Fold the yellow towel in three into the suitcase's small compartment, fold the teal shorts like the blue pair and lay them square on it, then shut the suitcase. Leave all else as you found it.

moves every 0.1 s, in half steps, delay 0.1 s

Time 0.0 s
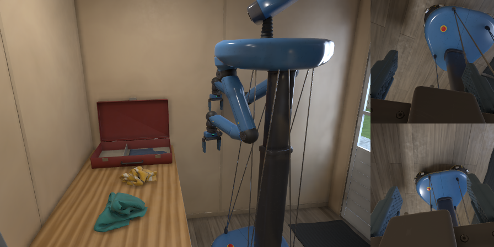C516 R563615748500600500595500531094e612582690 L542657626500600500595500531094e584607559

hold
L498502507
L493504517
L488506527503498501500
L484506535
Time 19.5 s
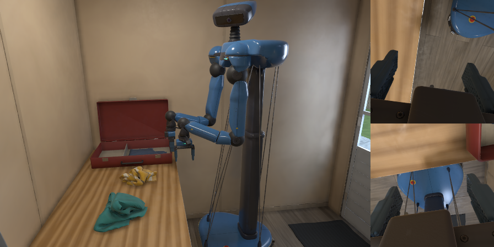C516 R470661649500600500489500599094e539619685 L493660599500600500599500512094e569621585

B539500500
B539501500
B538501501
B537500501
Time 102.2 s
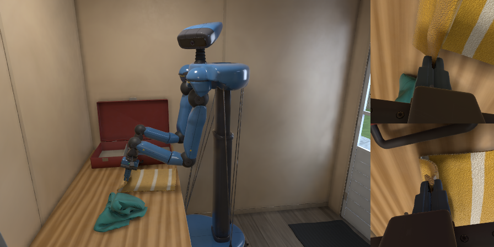C516 R408680640471596497596529505005e492649679 L412680575472596497596528505004e505650579

R532520502 L535522503
R532520502 L532522502
R530524501499500498500 L530524501
R526526502499500496500 L530526501499500498500
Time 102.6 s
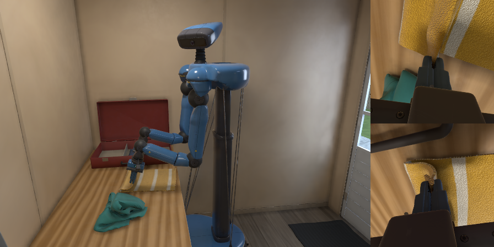C516 R415684640471596497596529505005e499650682 L420685576472596497596528505004e514651579

R524526503501500496500 L526526502501500496500
R521524501501500496500 L522526503
R517522501 L520524502501500497500
R513520502499500498500 L515520501
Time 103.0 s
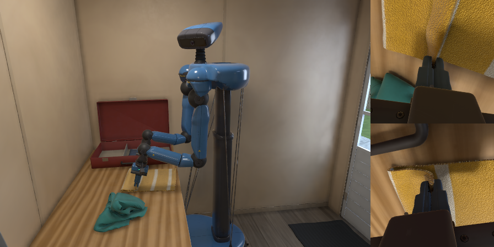C516 R421690640474597497597526505005e502651684 L425691577474597497597526505004e519651579

R511514501 L510514499499500498500
R507510502 L506510500
R503506501 L504506501
hold
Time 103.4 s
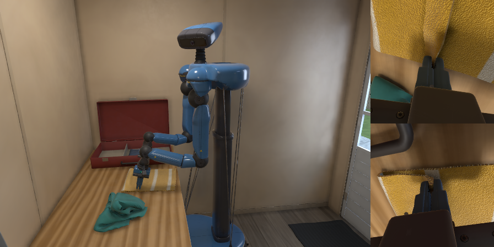C516 R423693641475597497597525505005e503651685 L427694577476597497597524505004e521651579

hold
hold
R500500500502500499529 L500500500500500500530
hold
hold
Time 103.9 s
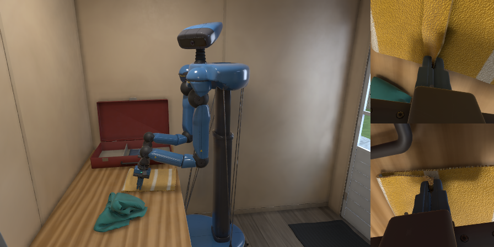C516 R422693641475597498597525505005e503651685 L428694577476597497597524505004e521651579

hold
hold
hold
hold
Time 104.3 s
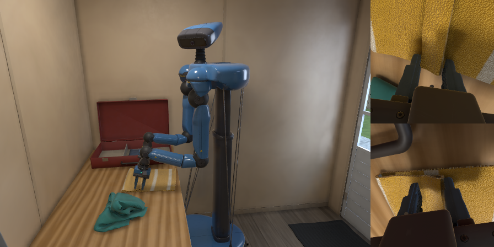C516 R422693641475597498597525505034e503651685 L428694577476597497597524505034e521651579

hold
hold
hold
R506498500499500496500 L504498501501500496500
R513498500499498490500 L509496501501500489500
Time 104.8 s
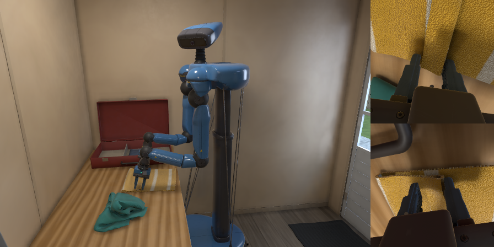C516 R423693641476597498597524505034e503651685 L428694577476597497597524505034e520651579

R520500502501498485500 L515496501502500487500
R526500502501500485500 L521496501503500484500
R530500503501500485500 L528496501503500484500
R533500504501500485500 L532496502501500485500
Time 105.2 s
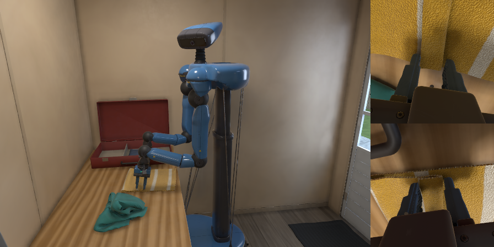C516 R427693641486599498599514506034e502651684 L431694577487599499599513505034e518651579

R537498505501500485500 L537496503501500485500
R543496503502500487500 L541496503502500487500
R540496501503500489500 L540496501501500489500
R534496501501500491500 L534498501501500491500
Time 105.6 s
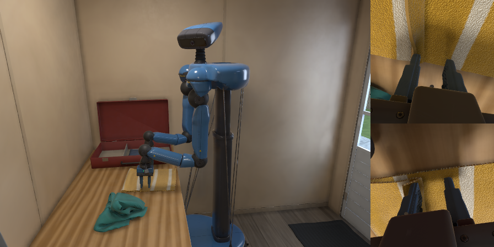C516 R436693642497600499600503506034e504651685 L440693577497600500600503505034e520651579

R520498502 L520500502500500494500
R504500501499500498500
L500500500
hold
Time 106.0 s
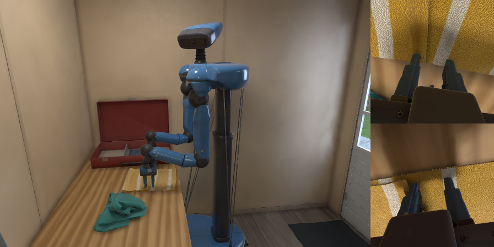C516 R440693642500600499600500506034e505651686 L444693578500600500600500505034e521651579

R502498499500500500524 L502498499500500500524
R513498500 L511498501
R524500503 L524498503
R537500505 L537498503
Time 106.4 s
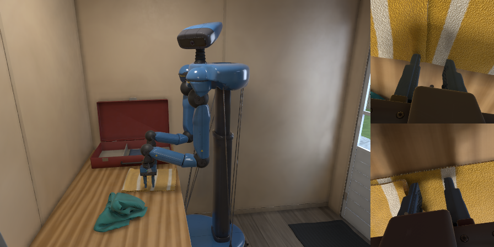C516 R441693642500600499600500506034e506651687 L445693578500600500600500505045e524651579

R547496503 L547498503
R553496502 L552496504
R553496502 L553496502
R553492502 L553494502
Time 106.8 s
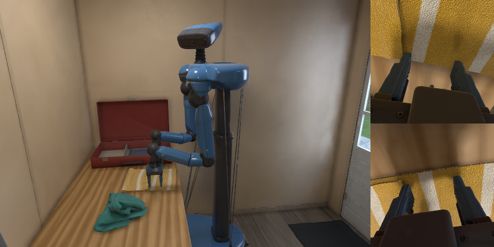C516 R452692643500600500600500506058e514650693 L456692578500600500600500505058e535649579

R551490502 L551490502
R551488500 L549486501
R549486501 L547486501
R538488500 L538488500
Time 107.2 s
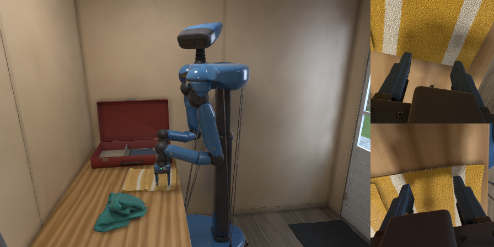C516 R463690643500600500600500506058e518649700 L467689579500600500600500505058e546646579

R527490499 L527490499
R515494499 L515496499
hold
hold
